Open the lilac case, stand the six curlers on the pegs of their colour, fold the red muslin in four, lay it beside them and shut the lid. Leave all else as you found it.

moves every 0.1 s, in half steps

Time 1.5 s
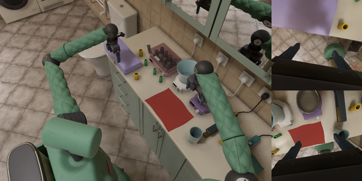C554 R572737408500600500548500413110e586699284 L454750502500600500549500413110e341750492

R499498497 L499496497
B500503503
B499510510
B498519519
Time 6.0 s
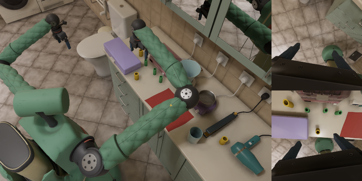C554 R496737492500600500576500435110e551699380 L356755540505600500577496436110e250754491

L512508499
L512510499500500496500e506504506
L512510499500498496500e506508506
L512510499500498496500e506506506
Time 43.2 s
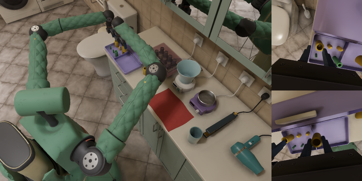C554 R468763541512599507553499415033e517706422 L447772577511599507554500416039e322717528

R472506578 L415438536498494504500
R482504550 L403450541498492504500e460498490
R495500522 L402454543498492504500e458498489
R503498504502500501500 L408454539497492505500e465502490
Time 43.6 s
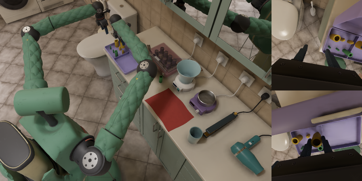C554 R463765553512599508553500415033e506709431 L424760587509599506558500419060e310716524

R504496497 L428464529498494504500
L454478518
L477488508501498503500
hold
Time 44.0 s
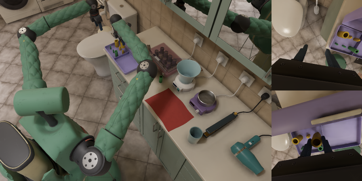C554 R463765553512599508553500415033e507709431 L416756591507600505560500420060e304717522

hold
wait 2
L499496497
R500494496
R500494496 L500496496
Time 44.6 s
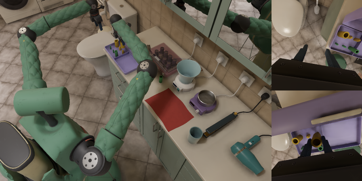C554 R463765553512599508553500415033e506709431 L416756591507600505560500420060e304716522

hold
hold
R500514496
R500532496
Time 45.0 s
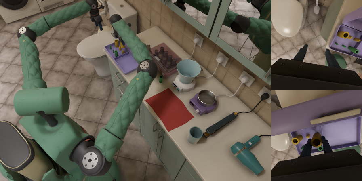C554 R463766553512599508553500415033e507710431 L416756591507600505560500420060e304716522

R500542496
R500538496
R500538496500500500500
R500536496
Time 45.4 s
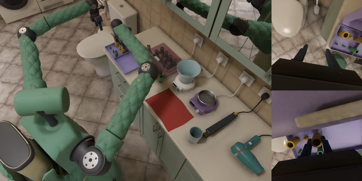C554 R464775553512599508553500415033e508714431 L416756591507600505560500420060e304716522

R499534497
R501532498500500500510
R501518498500500500506
hold
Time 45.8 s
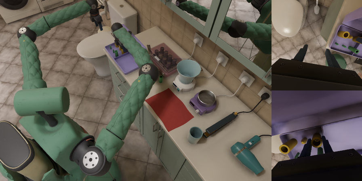C554 R463782553511599507553500415043e509718432 L416756591507600505560500420060e304716522

hold
R500490496
R500470496
R502448492
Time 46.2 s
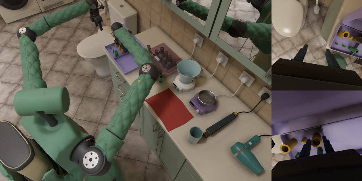C554 R464780552512599507553500415039e509716432 L416756591507600505560500420060e304716522

R514442465500498500500
R533452431500494500521
R548470406500490500500
R552488394500490500500e583492431
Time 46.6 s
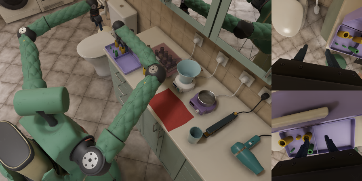C554 R469770540512599508557500418060e520710422 L416756591507600505560500420060e304716523

R554498388500490500500e584496425 L501496498
R553498390499488502500e577498424
R554498388497488501500
R554498386497488501500
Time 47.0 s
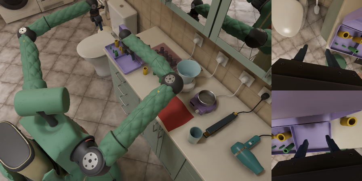C554 R481770517511599510563500423060e539706402 L416756591507600505560500420060e304717522

R552498387497488501500
R558498393500490500500
R575498424500488500500
R588500463497488501500e536520449
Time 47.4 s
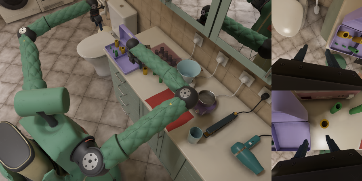C554 R494770496510599511570501429060e554708382 L416756591507600505560500420060e304717523

R575504500497490501500e516518483
R554502518498494499500
R529500513
R508498502500498500500
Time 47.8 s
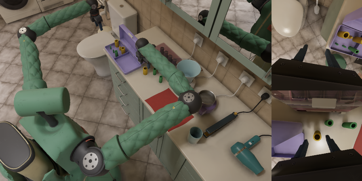C554 R507771498510599510573500432060e556710378 L416756591507600505560500420060e304717523

hold
hold
R499512497
R499528497
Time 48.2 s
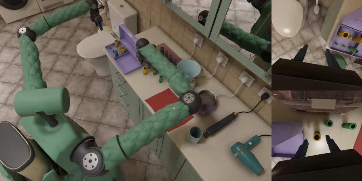C554 R507772498509599510574500433060e556710378 L416756591507600505560500420060e304717523

R499538497
R499538497
R499534497503502499500
R499530497503502499462
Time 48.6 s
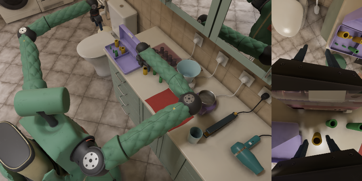C554 R507781498510599510573500432060e557715379 L416756591507600505560500420060e304717523

R497516496500500500500
R499502497
hold
hold
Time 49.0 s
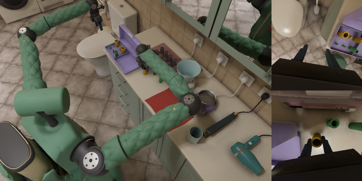C554 R506783498510599510573500432032e558716379 L416756591507600505560500420060e304717522

hold
R499492497
R499472497
R496448503e487478511
R472438526500504500500
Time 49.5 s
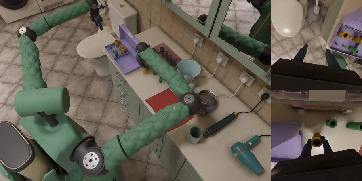C554 R506778499510599510573500432032e557713379 L416756591507600505560500420060e304717522

R446444553500506500500
R430456576500508500500
R423468584500510500500
R421474583503510499500
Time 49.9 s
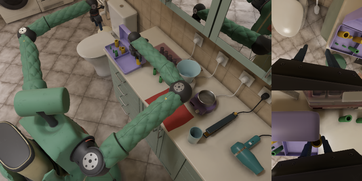C554 R492769514510599509569499428032e545708396 L416756591507600505560500420060e304717523

R422472581503508499500e419494595
R420470582502508501500e409494597
R420470582502510501500
R421472583501510498500
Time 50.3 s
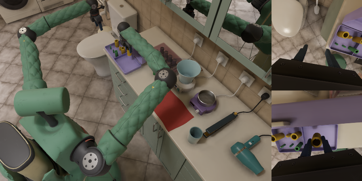C554 R475763532510599509564500423032e527705414 L416756591507600505560500420060e304717523

R422470585501508498500
R420470586503508499500
R425474580503510499500
R441492580503510499500
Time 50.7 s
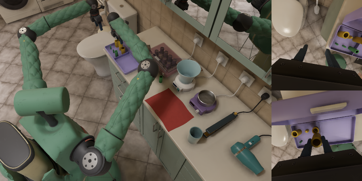C554 R458758551511599508559499419032e505706431 L416756591507600505560500420060e304717523

R466516575503510499500
R498534554502508501500
R520536527
R521522507503502499500
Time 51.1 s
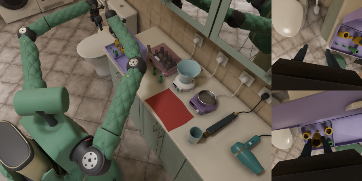C554 R455764564512599507554500416032e492712439 L416756591507600505560500420060e305716523

hold
hold
hold
hold
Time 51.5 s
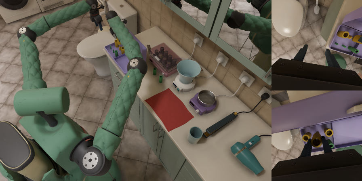C554 R456765564512599508554500416032e493712439 L416756591507600506560500420060e304716522

hold
R502498496
R503498495
R502498496
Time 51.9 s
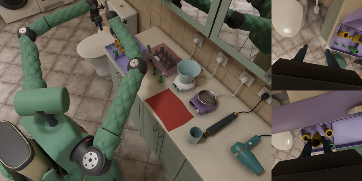C554 R456765564512599508554500416032e493712439 L416756591507600505560500420060e304716523

hold
hold
hold
R502514496
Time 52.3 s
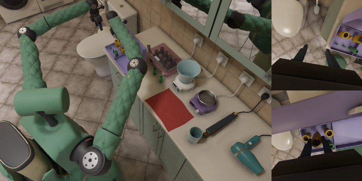C554 R456765564512599508554500416032e493713439 L416756591507600505560500420060e304716523

R503530495499500502500
R502538496
R502536496
R500536496
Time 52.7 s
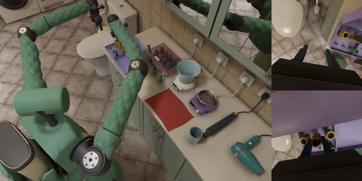C554 R457773564511599507554500416032e494717439 L416756591507600505560500420060e304716523

R500536496
R499534497
R501528498501500498510
R502516496501500498507
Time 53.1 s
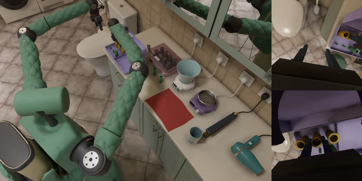C554 R456781564512599507554500416032e495721440 L416756591507600505560500420060e304716522

hold
hold
R499490497
R499470497
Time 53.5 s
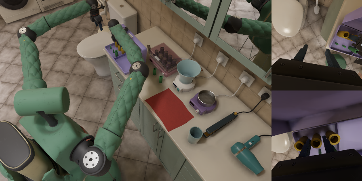C554 R457782564512599507554500416039e495721440 L416756591507600505560500420060e304716523

R500448491
R515436463e514472487
R530438432500500500512e550464466
R545452408e578470449
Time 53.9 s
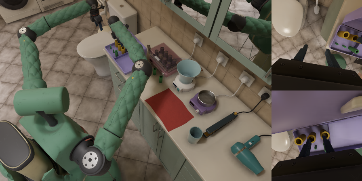C554 R460770557512599508554500416039e502712434 L416756591507600505560500420060e304716523

R549466392e590476437
R552476387e592484431
R549476388e583486431
R552478387e581488425
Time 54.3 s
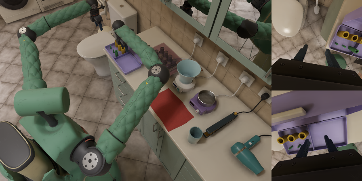C554 R470765534512599508554500416051e524705417 L416756591507600505560500420060e304716523

R556478387e576488423
R564486394
R575494399
R584502411
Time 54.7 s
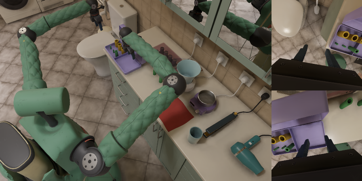C554 R484762511512599508554500416051e541702397 L416756591507600505560500420060e304717523

R593508420e561518424
R599514426499502502500e557522424
R600516429e552524424
R604520429e548526424
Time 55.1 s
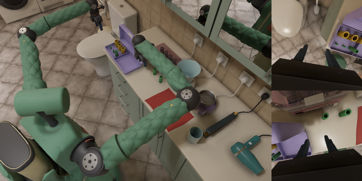C554 R505765496511599508553501415051e555704377 L416756591507600505560500420060e304717523

R603518431498500499500
R600516433
R596516436
R575514449
